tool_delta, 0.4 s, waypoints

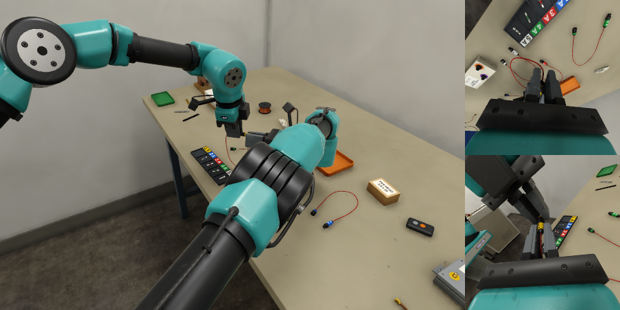R 33 467 712, -94 1 34, 33 23 91, 9. L -12 448 729, 9 98 16, 33 -19 93, 11. Camera 600, -2 59 81, 100 4 0

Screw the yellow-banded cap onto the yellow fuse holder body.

R504492499501500599491 L500500499500500500489
